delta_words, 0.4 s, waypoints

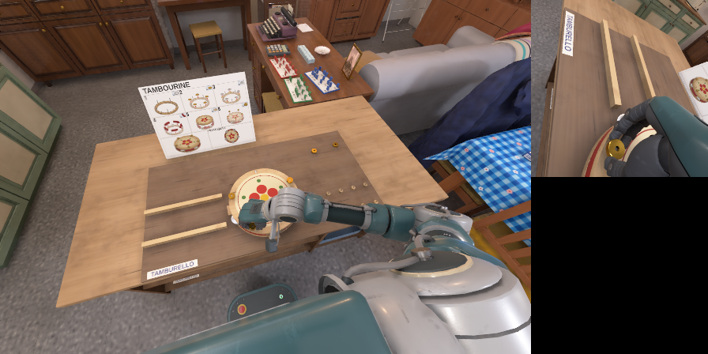R -43 645 217, 1 100 -1, -96 1 29, 17, tips 16 31 124, 23 64 125, 6 62 125, -10 42 57, -22 41 51. Base. Camera 722, 0 84 54, 100 0 0

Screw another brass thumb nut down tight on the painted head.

R left 3 up 2 tipaway 1 cw 55 close 15t502518494i499492498m500491496r499501499l500500500 B500500501
